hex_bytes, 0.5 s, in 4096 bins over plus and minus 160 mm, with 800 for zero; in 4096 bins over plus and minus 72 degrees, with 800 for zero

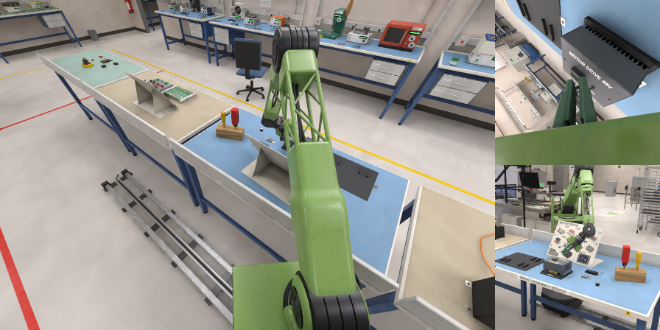R 310 733 911, 76 64 9, -64 76 10, 8. Base. Camera 852, 0 74 68, 100 0 0

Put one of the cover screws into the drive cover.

6AB8207B69568463C7FF2800800800
